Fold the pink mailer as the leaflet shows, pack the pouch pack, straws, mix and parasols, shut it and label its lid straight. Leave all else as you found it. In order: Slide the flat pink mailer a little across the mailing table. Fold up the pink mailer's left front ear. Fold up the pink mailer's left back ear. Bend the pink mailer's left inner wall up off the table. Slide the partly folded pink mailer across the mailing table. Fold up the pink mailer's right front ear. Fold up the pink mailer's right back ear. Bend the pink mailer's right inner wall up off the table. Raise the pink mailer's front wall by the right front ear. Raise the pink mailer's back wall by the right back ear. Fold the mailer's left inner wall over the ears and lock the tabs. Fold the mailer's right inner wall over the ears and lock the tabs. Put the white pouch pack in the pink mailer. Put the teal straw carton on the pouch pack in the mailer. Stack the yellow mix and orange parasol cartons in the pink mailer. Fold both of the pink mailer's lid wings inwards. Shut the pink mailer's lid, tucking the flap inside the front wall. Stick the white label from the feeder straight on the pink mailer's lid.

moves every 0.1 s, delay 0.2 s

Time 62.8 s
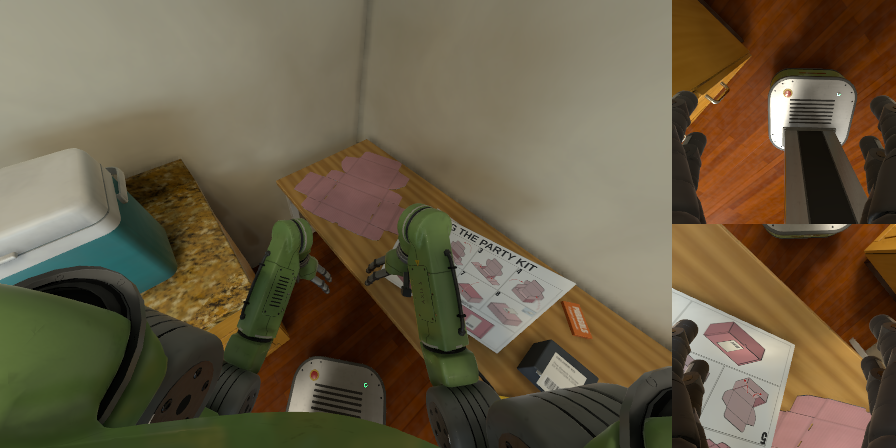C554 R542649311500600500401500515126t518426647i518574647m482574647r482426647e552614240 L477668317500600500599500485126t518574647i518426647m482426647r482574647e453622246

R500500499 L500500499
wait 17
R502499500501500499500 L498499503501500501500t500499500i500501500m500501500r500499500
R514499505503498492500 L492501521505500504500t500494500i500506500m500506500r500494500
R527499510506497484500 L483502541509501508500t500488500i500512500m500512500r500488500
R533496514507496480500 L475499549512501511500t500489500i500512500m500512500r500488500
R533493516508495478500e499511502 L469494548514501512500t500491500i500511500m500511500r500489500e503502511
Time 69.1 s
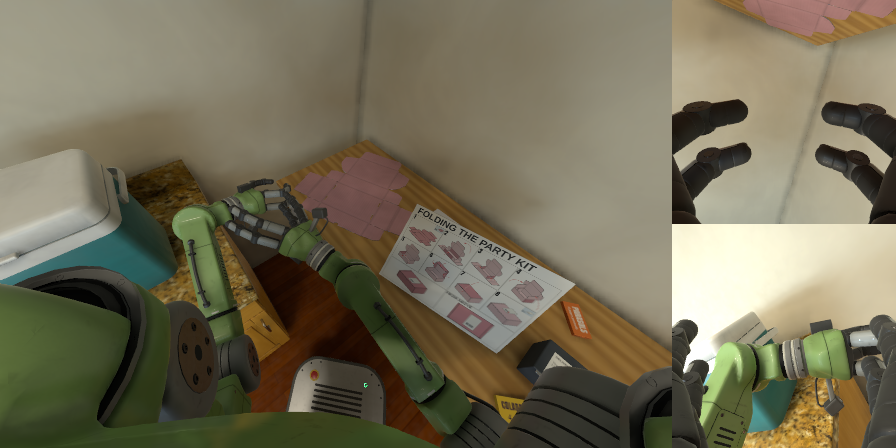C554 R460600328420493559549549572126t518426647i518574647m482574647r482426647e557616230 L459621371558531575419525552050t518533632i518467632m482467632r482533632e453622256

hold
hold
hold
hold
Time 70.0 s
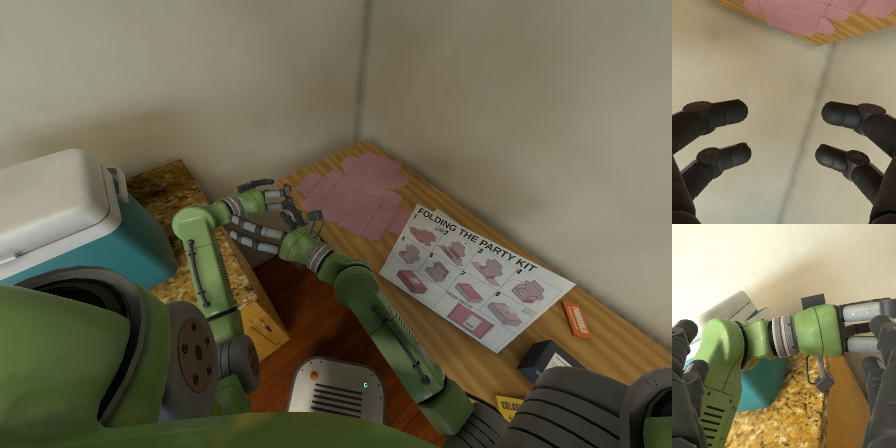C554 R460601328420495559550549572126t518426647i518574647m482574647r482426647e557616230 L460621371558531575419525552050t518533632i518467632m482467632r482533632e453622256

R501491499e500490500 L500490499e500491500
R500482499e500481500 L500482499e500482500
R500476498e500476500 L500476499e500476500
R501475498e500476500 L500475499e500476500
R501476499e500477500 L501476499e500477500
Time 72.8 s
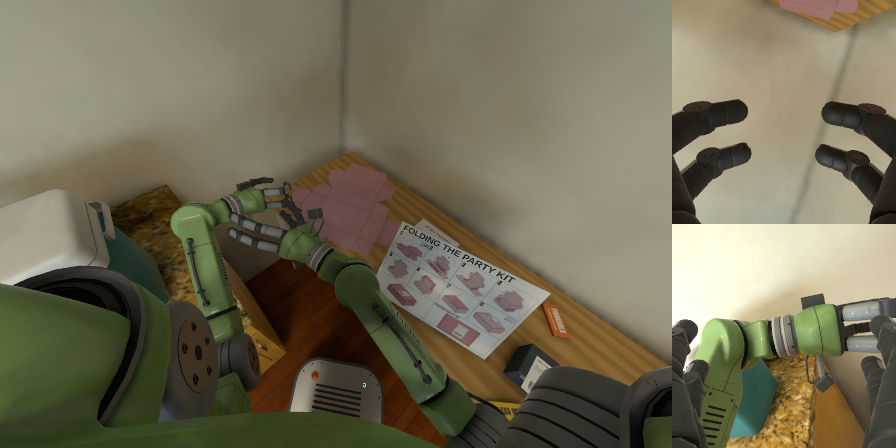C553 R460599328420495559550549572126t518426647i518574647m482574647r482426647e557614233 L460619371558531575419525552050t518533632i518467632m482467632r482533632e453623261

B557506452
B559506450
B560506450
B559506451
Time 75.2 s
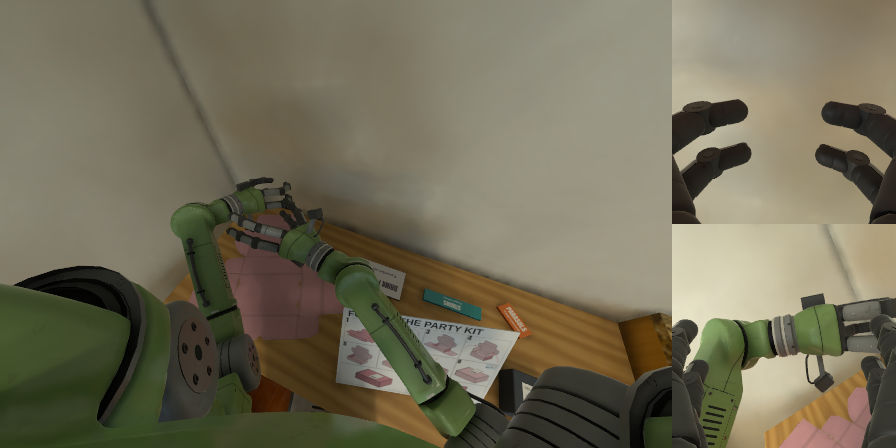C554 R460599327420495559550549572126t518426647i518574647m482574647r482426647e557614230 L459620371558531575419525552050t518533632i518467632m482467632r482533632e452623256

R493542497495489474500e490503512 L456517495490498508500
R492552498494488469500 L445521493487498510500
R491555499494488468500 L445521490487498511500
R491554498494488469500 L447520484487498510500
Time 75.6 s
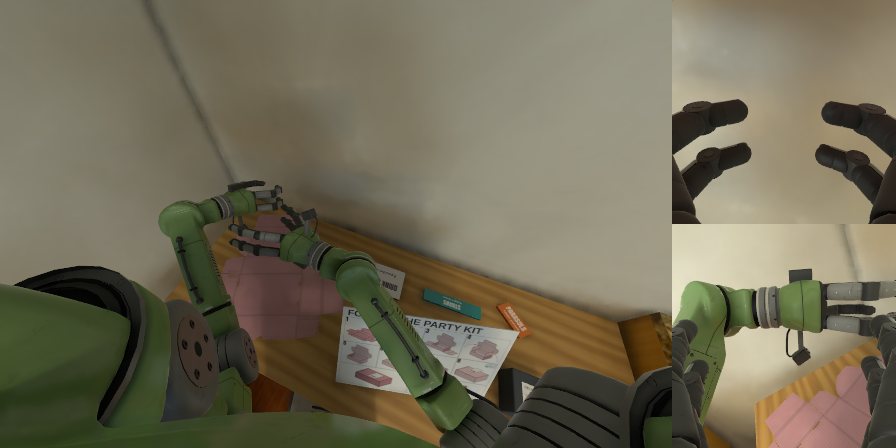C554 R457612327415519550553539575126t518426647i518574647m482574647r482426647e553614235 L446624369554543572416524549050t518533632i518467632m482467632r482533632e448621262

R491554496494488469500 L449521478488498510500
R491555496494488470500 L451520472489498510500
R491554496494488471500 L454519468489498509500
R491550496495489472500 L456519464489498509500
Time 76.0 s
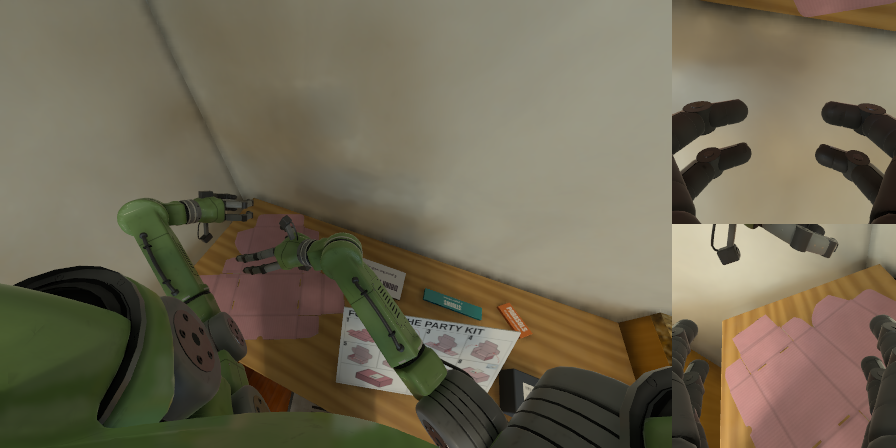C554 R454637325426559532552520583126t518426647i518574647m482574647r482426647e545613246 L424634361544563564412519543050t518533632i518467632m482467632r482533632e443618264

R491546496495489473500 L458520462489498509500
R492542496495490475500 L461520459489498509500
R493538497496491477500 L464519456489498509500
R493535497497492479500 L469519453488498509500
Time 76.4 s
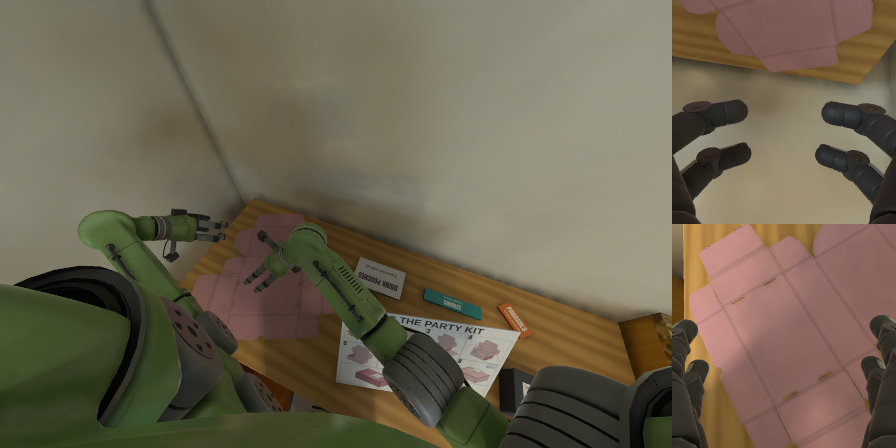C554 R450660324452587516543507590126t518426647i518574647m482574647r482426647e531609258 L404643346534577554408514537050t518533632i518467632m482467632r482533632e439616263

R494530497497493481500 L474520451488498510500
R497516498498495488500 L478520448488499510500
R499504499 L482520446488499510500
L486519445488498510500
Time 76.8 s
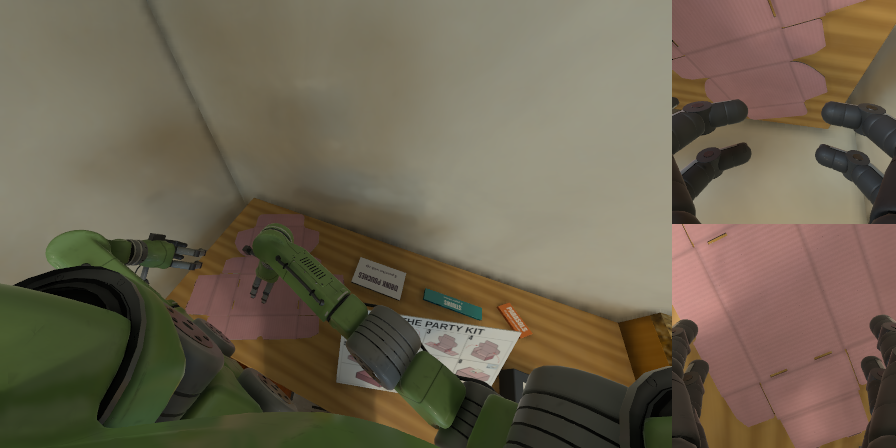C554 R448675322480598507534500594126t518426647i518574647m482574647r482426647e518606267 L391653325521589541406508533050t518533632i518467632m482467632r482533632e441618259

Re502517498 L489518448488498509500
L494511467492499506500
R501499499 L498504488
hold
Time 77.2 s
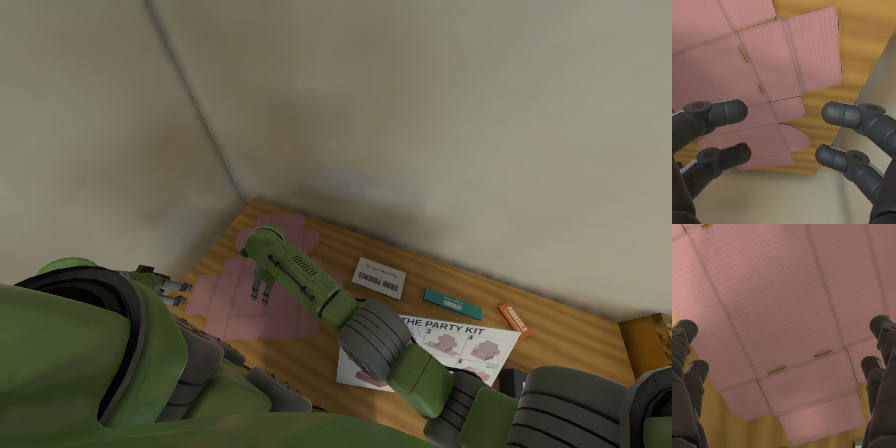C554 R448676323481598507533500594126t518426647i518574647m482574647r482426647e518607267 L384661303509596527404501530050t518533632i518467632m482467632r482533632e446621255

hold
hold
hold
R502499498 L502498498
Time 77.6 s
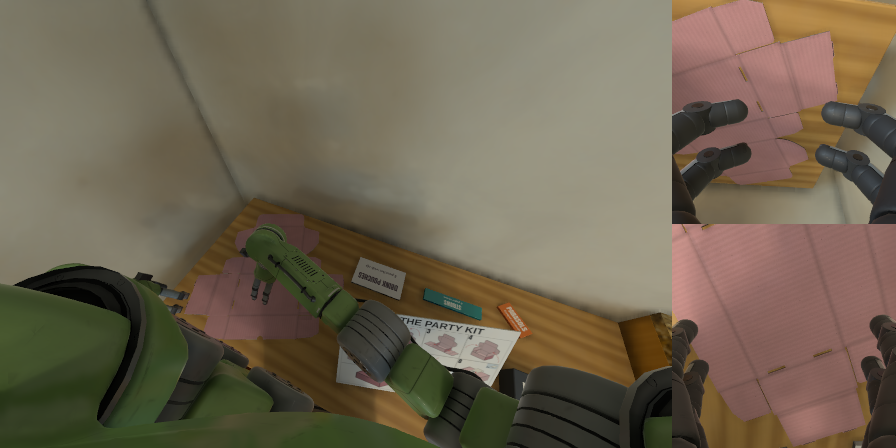C554 R448675323481598507533500594126t518426647i518574647m482574647r482426647e518607267 L384662302508596525404500530050t518533632i518467632m482467632r482533632e447621254

R502499498 L503498498
L502499499
hold
hold
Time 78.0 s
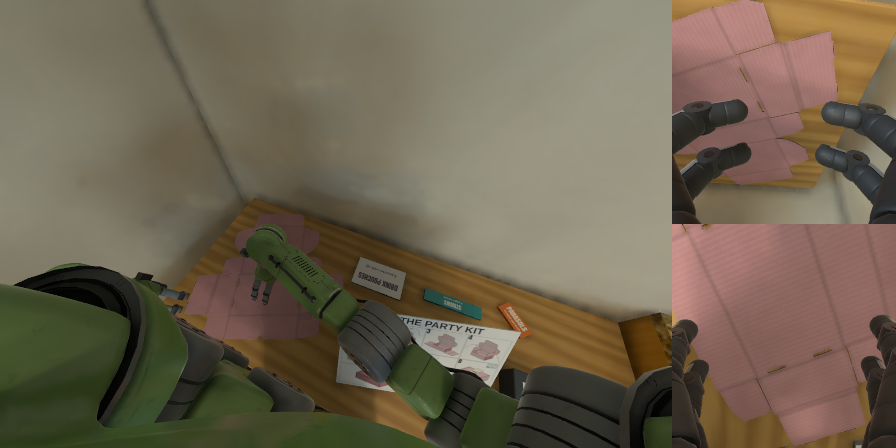C554 R448675323480598507533500594126t518426647i518574647m482574647r482426647e518607267 L384661302508596525404500530050t518533632i518467632m482467632r482533632e447621254

hold
R502519500500500499500
R503538502499500498500e494515506 Le499499500
R503546502499501498500
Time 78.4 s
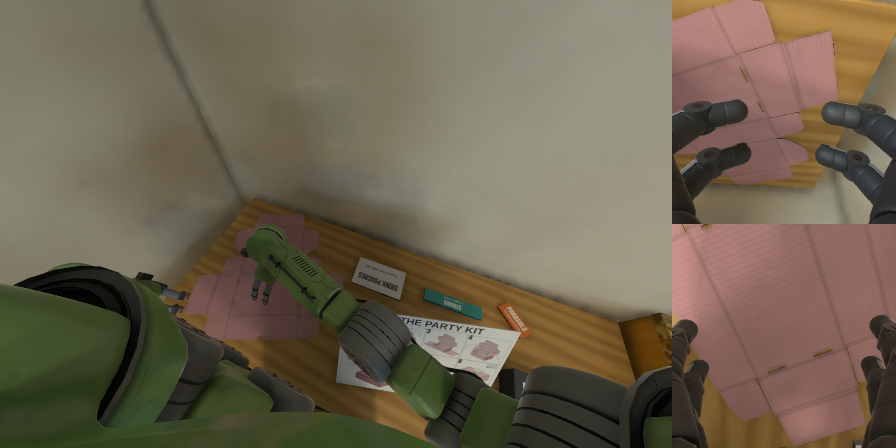C554 R448676323480598507533500594126t518426647i518574647m482574647r482426647e518608267 L384661302508596525404500530050t518533632i518467632m482467632r482533632e447621254

R502544502500501499500
R501540501
R501535499
R501525498
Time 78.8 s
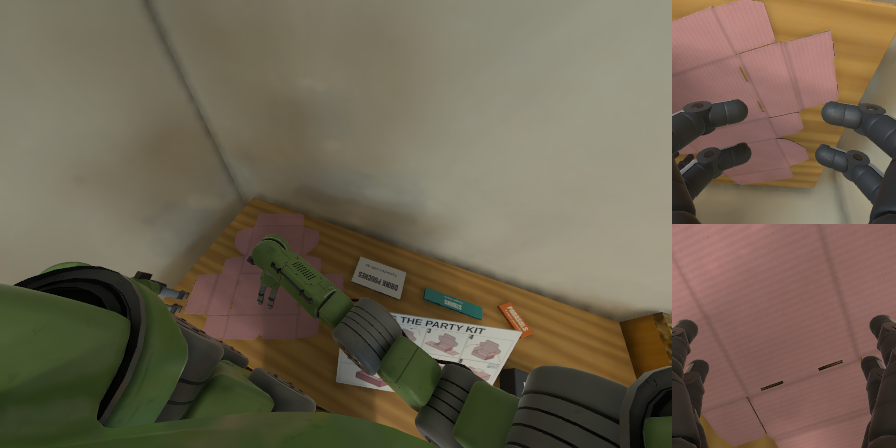C554 R449695324484599505534500594126t518426647i518574647m482574647r482426647e515613270 L384660302508596525404500530050t518533632i518467632m482467632r482533632e447620254

R502517499
R501512499500500500500
R501512499
R500507499
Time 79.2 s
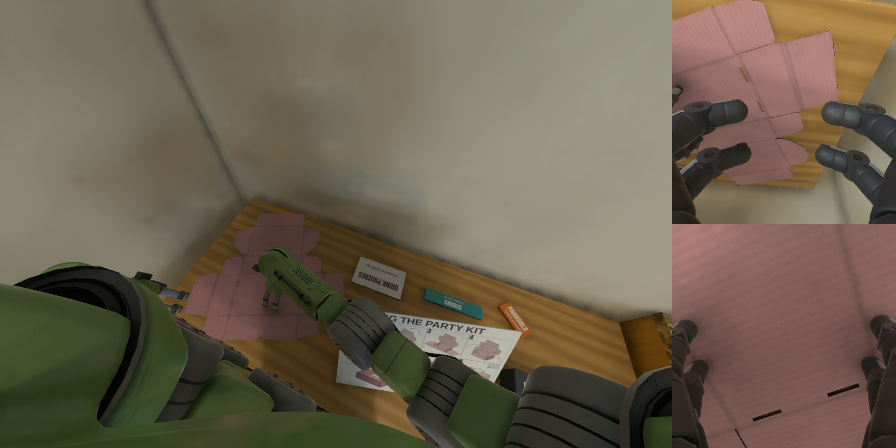C554 R449705324484598506534500594126t518426647i518574647m482574647r482426647e513616272 L384660302508596525404500530050t518533632i518467632m482467632r482533632e447620254

hold
hold
R498508498500501501500m500498501
R495509497501503502500r500502501
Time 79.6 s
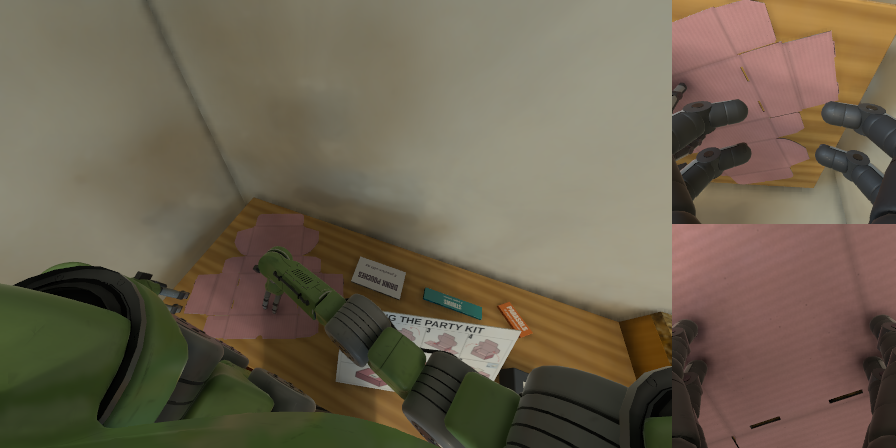C554 R449706325484599506533500594126t518426647i518574647m482575646r482425646e512616273 L384660302508596525404500530050t518533632i518467632m482467632r482533632e446620255

R492508496501503503500
R490507495501504503500m500495502
R489507494502505504500m500493503r500505502
R488507492502506505500m500492503
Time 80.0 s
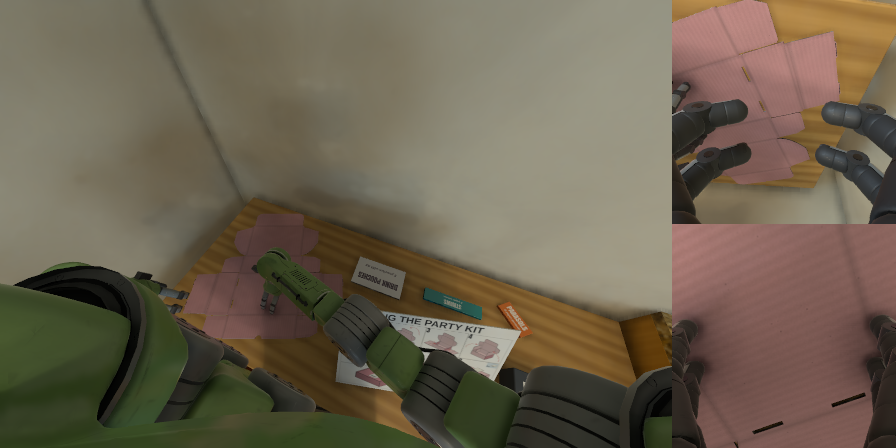C554 R446706324482598507536500593126t518426647i518574647m482578645r482423645e510615273 L384660302508596525404500530050t518533632i518467632m482467632r482533632e446620255

R488507490503507506500m500491504r500506503
R489507488504507506500m500489504r500507503
R492507485504507507500m500488505
R494507482504507507500m500487505r500508503
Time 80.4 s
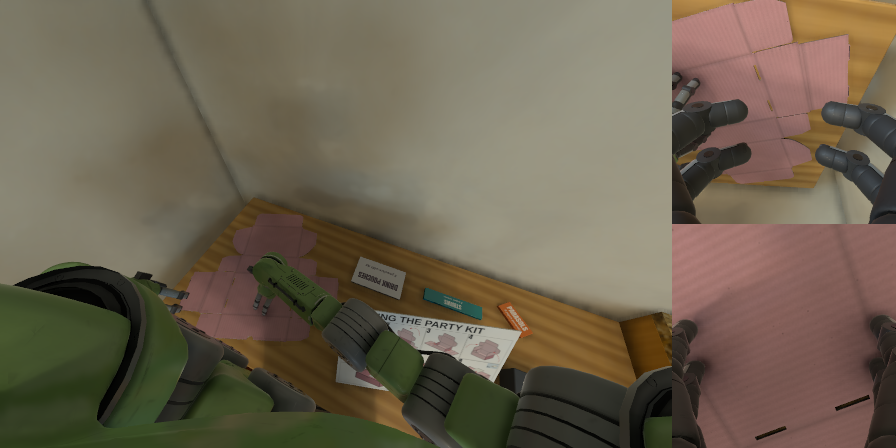C554 R440706322476596511544500590126t518426647i518574647m482579644r482423645e511617269 L384660302508596525404500530050t518533632i518467632m482467632r482533632e446620255

R498508480505507507500m500487505r500507503
R502508479506507508500m500486505
R506509479506506508500
R509510480506506508500m500487504
